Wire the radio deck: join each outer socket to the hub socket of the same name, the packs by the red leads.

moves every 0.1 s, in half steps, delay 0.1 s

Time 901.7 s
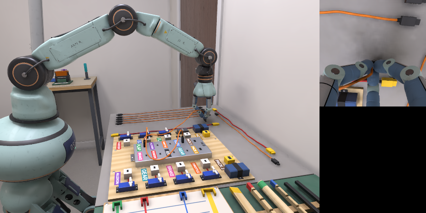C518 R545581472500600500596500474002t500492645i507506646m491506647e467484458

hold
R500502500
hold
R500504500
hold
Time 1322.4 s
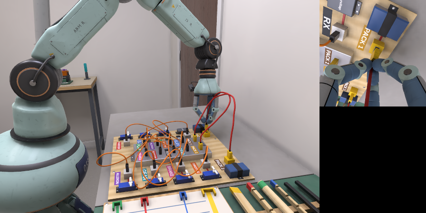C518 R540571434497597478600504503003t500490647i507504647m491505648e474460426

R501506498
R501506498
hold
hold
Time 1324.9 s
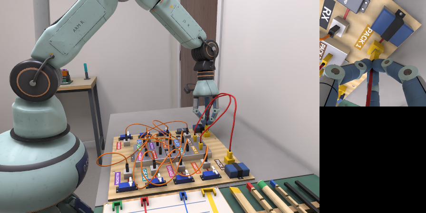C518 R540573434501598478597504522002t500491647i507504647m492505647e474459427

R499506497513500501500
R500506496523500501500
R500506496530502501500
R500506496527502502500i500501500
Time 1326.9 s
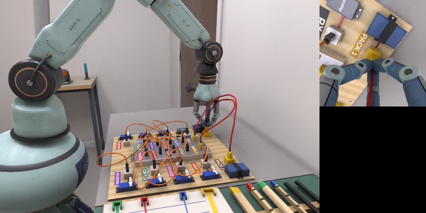C518 R540574434501600500598499520002t500491647i507504646m492505647e473458421

R500522500499498502500
R498528499i499500501m502497501
R498532499m502496501
R498534499501500503500i500500502m503495501
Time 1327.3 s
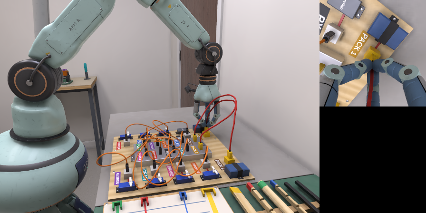C518 R540575434501600500597499522001t500491646i507504646m492505646e474458421

R498532499i500501502
R496526499i500503503m504495501
R496520499
R496514499
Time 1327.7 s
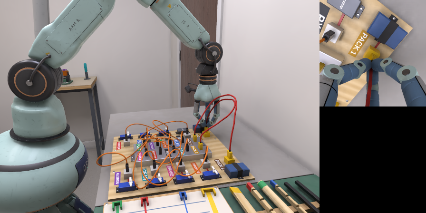C518 R540574434501600500597499523001t500489647i507502647m493504647e474458421

R498514499
Ri500502498m498502498
R497514501i503505499m493505500
Ri505507499m491506500
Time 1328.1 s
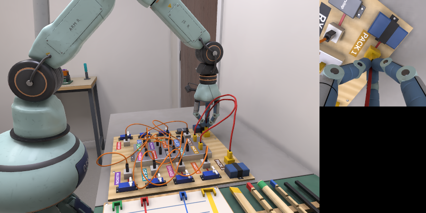C518 R540575434501600500597499523001t500489647i507503647m494504647e473458420

Ri503506499m491505500
R500508500i503505501m492503502
R500500500i502502503m494500504
R501490498
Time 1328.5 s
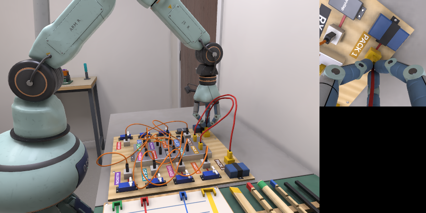C518 R539575434500600500597500523005t500491647i508507645m490507645e474458421

R503484499i498496501m505497501
R500480500
R500480500
R500484500
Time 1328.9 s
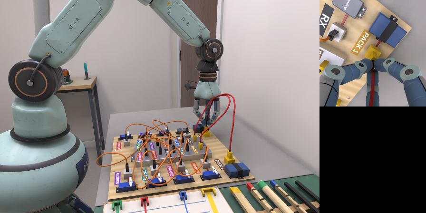C518 R539572434500600500597500522004t500491647i508505647m491505648e472457420

R500490500
hold
hold
hold
Rt500486499i510505499m490505499
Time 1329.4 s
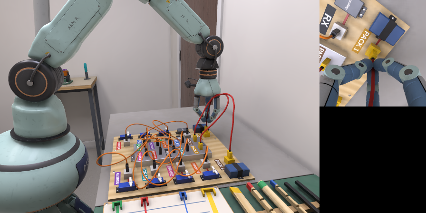C518 R539570434500600500597500522003t500491647i508505647m491505648e471456420

Rt500484500
Rt500478503i513507502m488507501
Rt500473503i517510504m484509503
Rt500473501i517510503m483510502
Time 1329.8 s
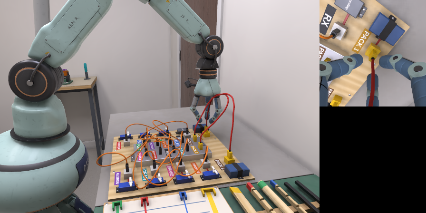C518 R539570434500600500597500522031t500472648i519511647m481511648e471456420

Rt500475498i516509501m484509501
Rt500481497i515509499m485509499
Ri515509499m484509499
Ri515509498m484509498
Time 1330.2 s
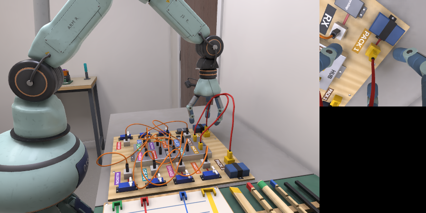C518 R539570434500600500597500522080t500442647i538522649m462521649e471456420

Ri514508498m486508498
Ri509505498
hold
R500498500
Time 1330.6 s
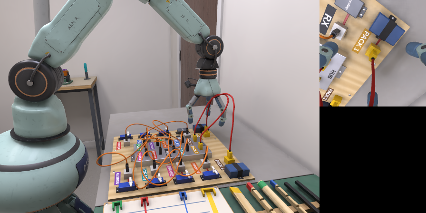C518 R539570434500600500597500522105t500439646i552530647m447530647e471456420

R502480501
R502456501
R500432500
R500414500
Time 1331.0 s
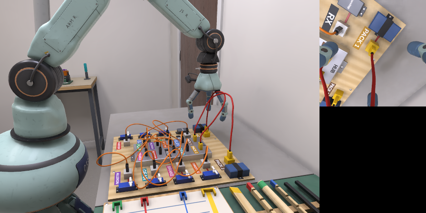C518 R540563434500600500597500522107t500439646i553531647m446531647e469454420

R500406500
R500408500
R502406501
R502414501
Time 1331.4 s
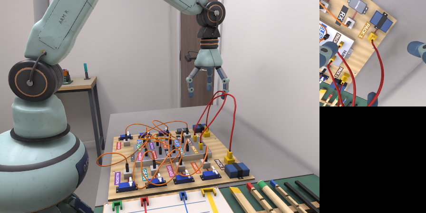C518 R539543434500600500597500522107t500439646i553531647m446531647e462448418

R500434500
R500458500
R500478500
hold
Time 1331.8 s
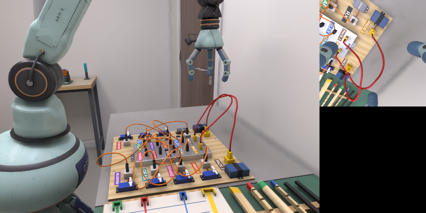C518 R539530434500600500597500522107t500439646i553531647m446531647e458445417

hold
hold
R496500500500502500500
R469500503500512500500t500488500i510506500m490506500
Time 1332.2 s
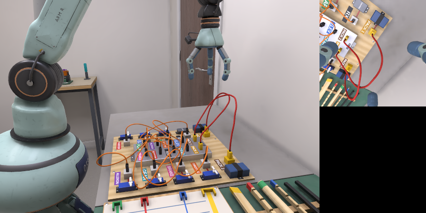C518 R539530434500600500598500522107t500439646i553531647m446531647e457445417

R437500507500524500500t500482501i518510500m483510500
R408500508500534500500
R391498508500540500500
R387498508500542500500t500495499
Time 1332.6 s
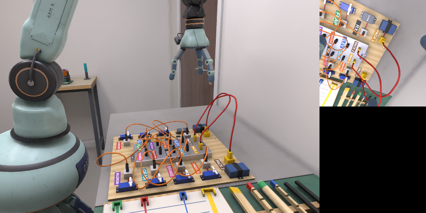C518 R524530435500600500600500502142t500421647i570540647m430540647e447440416

R390500510499540502500t500497499
R406500508501534503500
R431500507501526503500
R462500504499516502500
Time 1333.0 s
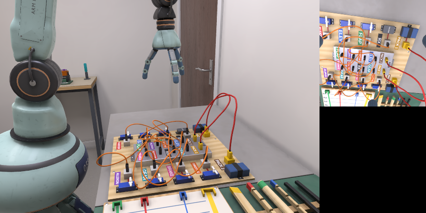C518 R503530436501600500597499475142t500418646i571541647m429541647e428433412

R487500501
hold
R502500501
hold
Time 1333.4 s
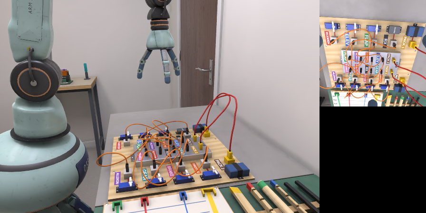C518 R499530437500600500596500470142t500418646i571541647m429541647e424432411

hold
hold
hold
hold
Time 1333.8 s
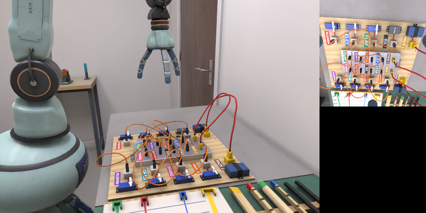C518 R499530437500600500596500471142t500418646i571541647m429541647e425432411

hold
hold
hold
hold
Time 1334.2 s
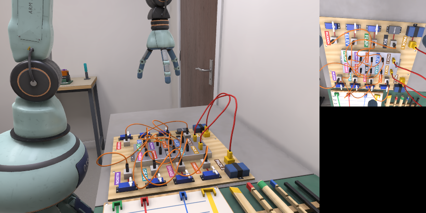C518 R499530437500600500596500471142t500418646i571541647m429541647e425432411

done
